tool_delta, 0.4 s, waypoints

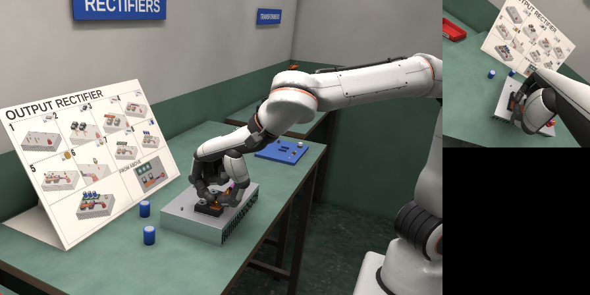R 14 404 709, -1 100 0, -84 -1 55, 0, tips 21 54 155, 26 79 157, 9 64 89, -14 60 80, -31 60 72. Base. Camera 476, 2 36 93, 100 -6 0

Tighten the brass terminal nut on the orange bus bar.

R499499501500500492500t500498500i500501500m500500500r500500500l501500500
